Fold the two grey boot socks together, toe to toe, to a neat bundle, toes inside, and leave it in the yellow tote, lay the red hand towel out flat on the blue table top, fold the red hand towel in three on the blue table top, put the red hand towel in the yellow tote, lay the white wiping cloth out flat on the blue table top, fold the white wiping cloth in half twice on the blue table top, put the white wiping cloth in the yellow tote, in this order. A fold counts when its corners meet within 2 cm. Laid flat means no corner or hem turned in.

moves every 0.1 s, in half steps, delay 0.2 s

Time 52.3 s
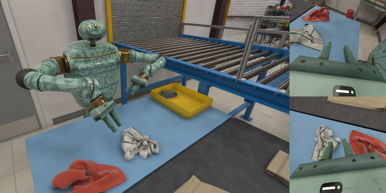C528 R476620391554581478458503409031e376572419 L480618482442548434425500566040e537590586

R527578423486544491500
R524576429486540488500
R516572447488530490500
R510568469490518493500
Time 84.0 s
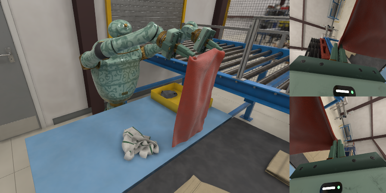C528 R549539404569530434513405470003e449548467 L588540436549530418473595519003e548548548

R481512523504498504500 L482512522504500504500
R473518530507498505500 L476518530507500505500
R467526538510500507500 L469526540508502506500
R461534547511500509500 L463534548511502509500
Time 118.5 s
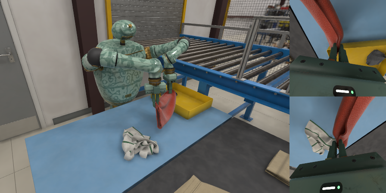C528 R523617445510599488598492518008e446552449 L546616487511599488472514595008e572550557

R590468450478470493500 L524466470476460495500
R578476458480474494500 L518474472479466498500
R565484467483480494500 L515482478483474499500
R548490475486486497500 L510488485487482498500
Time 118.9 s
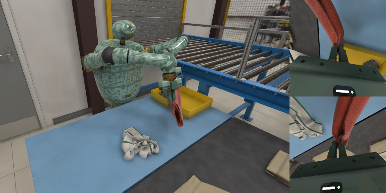C528 R544607433518596477591493541008e462553459 L551607480520595477444531577007e571546558

R529494484490492498500 L505492490490488498500
R514496492 L502496496
hold
hold
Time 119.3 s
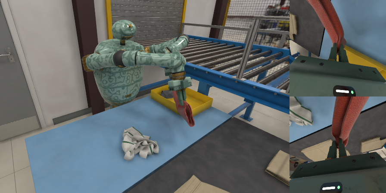C528 R554604428523593471586495551008e473559468 L554604476525592471434538564007e571546558

R499500499499498499500 L499500501500498500500
hold
hold
hold
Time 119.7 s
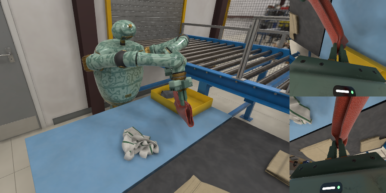C528 R555604427524592470585495552008e474559468 L554604476525592470433539564007e571546557

B500500503
L499498501 B499500512
B498499524
B497499536
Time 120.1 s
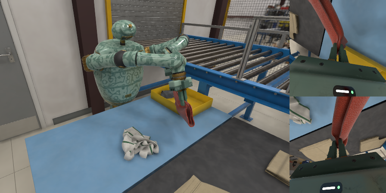C528 R555604427524592470585495552008e474559468 L554604476525592471433538563007e571546558

B496499547
B496498557
B495497565
B495497570
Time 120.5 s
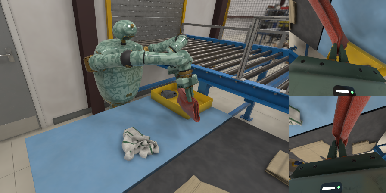C528 R569604440527592473579495561008e483559472 L563604489528592473426539556007e570546572

B495498573
B494498575
B494498573
R497498500499500499500 B495498569
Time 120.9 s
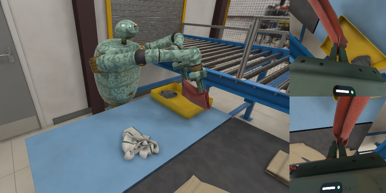C528 R591604470532592479564495576008e501559483 L575604516533592480416539539007e565546599

B495498563
B495498555
B496498546
B498499535
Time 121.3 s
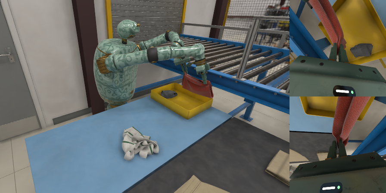C528 R607604504536592486547495588008e516559497 L581604546537592487410539520007e554546624

B499499522
B499500509
hold
hold
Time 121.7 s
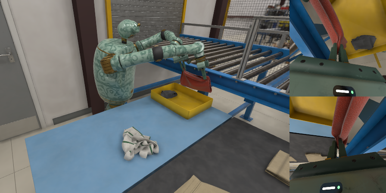C528 R612604523537592490537495593008e523559505 L582604561538592491408539510007e546546636

hold
hold
hold
hold
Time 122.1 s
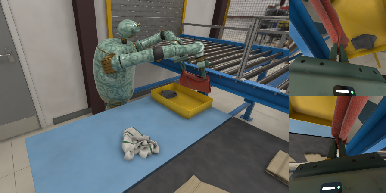C528 R612604523538592490536495593008e523559506 L582604562538592492408539510007e545546637

hold
hold
hold
hold
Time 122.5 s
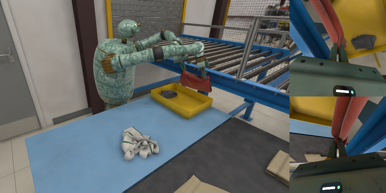C528 R612604523538592490536495593008e523559506 L582604562538592492408539510007e545546636

hold
hold
hold
hold
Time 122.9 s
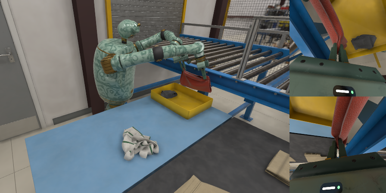C528 R612604523538592490536495593008e523559506 L582604562538592492408539510007e545546636

hold
hold
hold
hold
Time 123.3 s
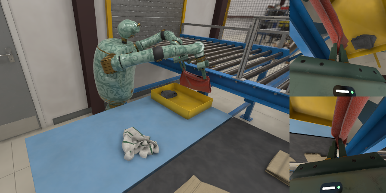C528 R612604523538592490536495593008e523559506 L582604562538592492408539510007e545546636

hold
hold
hold
hold
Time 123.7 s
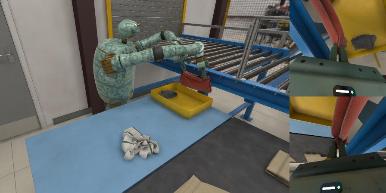C528 R612604523538592490536495593008e523559506 L582604562538592492408539510007e545546636

R494534500 L494534500
R489572500 L490574498
R486594497500498500500 L486596497
R483600494501498501500 L483602494499498501500
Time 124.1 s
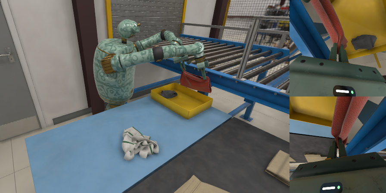C528 R611607523538592490536495593008e523560504 L581607562538592492408539510007e546548636

R475596488503498506500 L474598486500498506500
R465588480504498510500 L464590479502500511500
R456574470504498516500 L456576470504500516500
R449562463505500520500 L449564463503500521500
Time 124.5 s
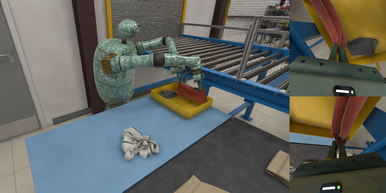C528 R608629522536593491536495593008e523567495 L577629560536593492407536509007e551559633

R446554460506500524500 L448556461505500523500
R448552458505500526500 L448552458505500523500
R448552458505500526500 L446552457505500526500
R448548458506500524500 L446550460505500526500
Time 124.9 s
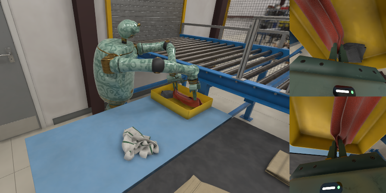C528 R597644514522597495536497593008e522573486 L567645552522598495403522510007e553568623

R453542464505500520500 L455542466503500521500
R463532472504500516512 L461534473504500516513
R477516475502500511500 L469518488
R492502477501500504514 L476502498500500503519
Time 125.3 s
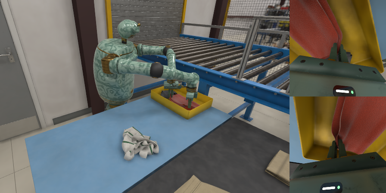C528 R587655505505600499536499593008e520578480 L556656543504600499401504511007e553577612

R496496481 L480496502
R498496486 L483496502
R499498490 L490498501
hold
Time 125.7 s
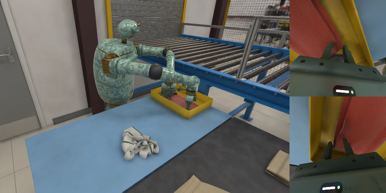C528 R584657500500600500536500593034e519579477 L550658542500600500401500511034e552579610

hold
R499498501
hold
L501498501500488500500
L503498506499462501500
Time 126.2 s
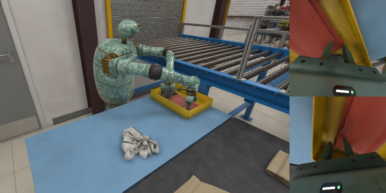C528 R583657499500600500536500593034e519579476 L549658542500600500401500511034e552579610

L504498507497440503500
L507498510496426504500
L505498512497424506500
L504498510498434504500
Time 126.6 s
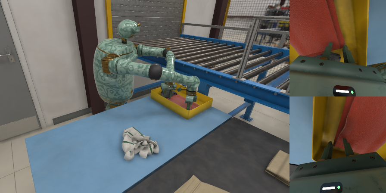C528 R583657499500600500536500593034e519579476 L550658543498600499403498477034e553581612

L504498504500452503500
hold
L499498501500496500500
L499498501
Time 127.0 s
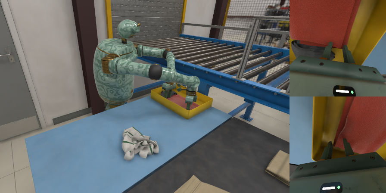C528 R583657499500600500536500593034e519579476 L551657544496600496422495438034e553584616

hold
L497506500
L493520495
L492530494
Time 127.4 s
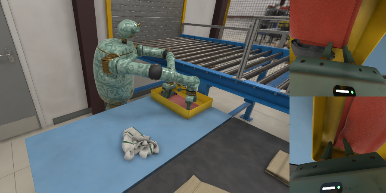C528 R583657499500600500536500593034e519579476 L551658545496600496422495437034e553584617

L496528498
L500520500500500500497
L499512501500500500496
L497506500
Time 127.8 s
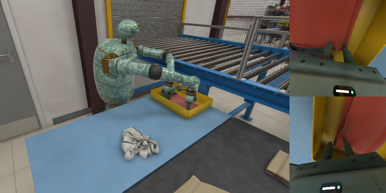C528 R583657499500600500536500593034e519579476 L551662544496600496422495437034e553587615

L497504500
L499504501500500503492
L501504504498500504500
L505502506497500506490
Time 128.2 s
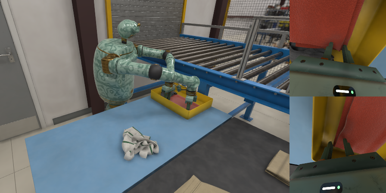C528 R583657499500600500536500593034e519579476 L551662544497600497422496437023e553587615

L508502509496500504490
L510504510497500503494
L510504510500500503494
L508504509
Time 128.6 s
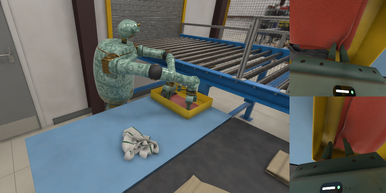C528 R583657499500600500536500593034e519579476 L552662545494600495422492437008e553587617

hold
L501504504500500500500
hold
hold
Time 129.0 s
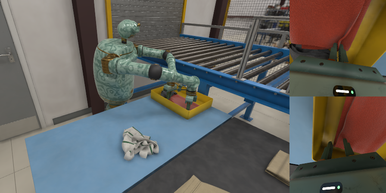C528 R583657499500600500536500593034e519579476 L553662546493600495422491438007e553587619

L490498495503500497500
L481492488504500496500
L475496482503500497500
L475502482501500499490
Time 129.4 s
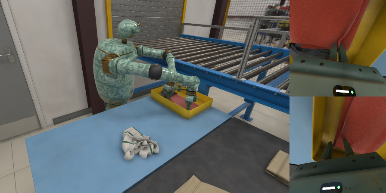C528 R583657499500600500536500593034e519579476 L552661545495600495422493437006e553587618

L483504491
hold
hold
hold
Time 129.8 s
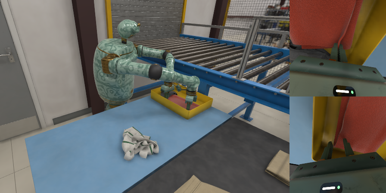C528 R583657499500600500536500593034e519579476 L548661542496600497422495437004e553587614

L499502501500500500500
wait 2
R506500500496528504500
R508500500491558505500
R510500502491566505500
R510500502493562504500
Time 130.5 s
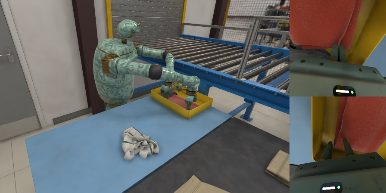C528 R584657499499600499545501589034e519579478 L548661542496600497422495437004e553586614

R506500500494538503500
R501498501497512500500
R500498500
hold
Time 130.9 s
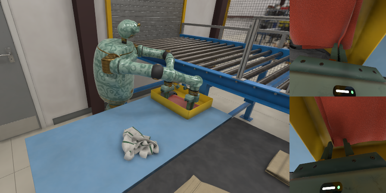C528 R586658499494600495577508563034e522581485 L548661543496600497422495437004e553586614

hold
R497506503497500503500
R494514505496498504500
R496520504
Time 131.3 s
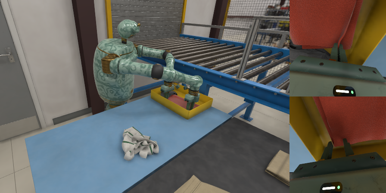C528 R586658499494600495578508562034e522581485 L548661543496600496422495437004e553586614

R499520501
R500514500
R499504501
hold
